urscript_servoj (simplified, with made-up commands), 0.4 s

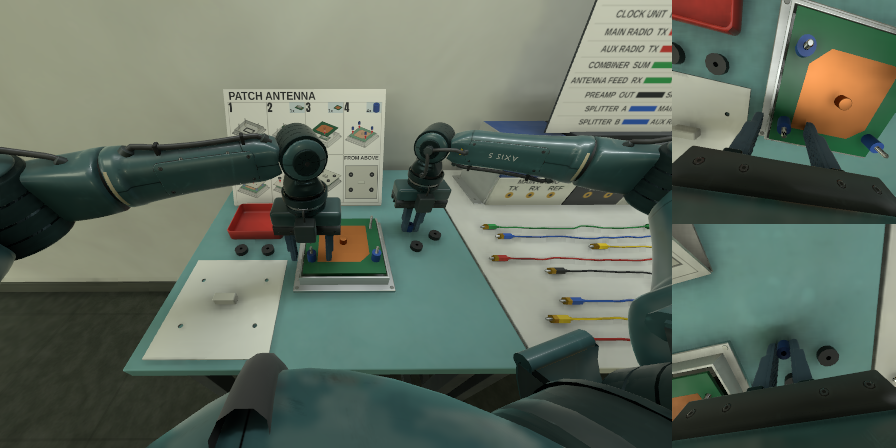R joints 99 62 -102 103 -87 85 -124, 452 -315 818, 0 0 -100, -27 -96 0, 17. L joints 96 6 -91 92 95 -89 70, 400 -58 855, 0 0 -100, -27 -96 0, 56. Torso joints 259. Base. Head -16 42. Camera 110 -23 1193, 71 -21 -67, -28 -96 0
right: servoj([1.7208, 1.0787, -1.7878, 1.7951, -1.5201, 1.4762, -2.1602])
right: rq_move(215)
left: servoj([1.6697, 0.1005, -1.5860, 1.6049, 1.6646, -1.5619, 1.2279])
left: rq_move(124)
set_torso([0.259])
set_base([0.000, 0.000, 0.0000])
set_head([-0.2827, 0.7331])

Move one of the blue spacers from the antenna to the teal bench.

right: servoj([1.7097, 1.0798, -1.7857, 1.7955, -1.5272, 1.4690, -2.1592])
right: rq_move(226)
left: servoj([1.6642, 0.1015, -1.5898, 1.6077, 1.6590, -1.5561, 1.2286])
set_base([0.000, 0.000, -0.0001])
set_head([-0.2802, 0.7326])
